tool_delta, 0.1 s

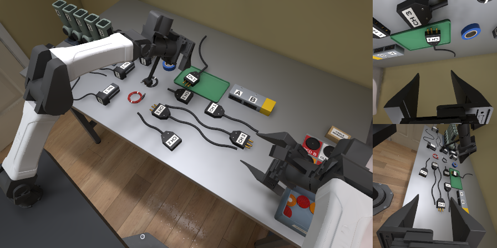R 159 506 239, -51 60 61, 53 -34 78, 75. L -24 594 639, 56 59 59, -73 1 68, 75. Camera 1536, -1 85 52, 100 1 0

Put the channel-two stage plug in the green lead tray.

R500500500500500500500 L500500481500499500500
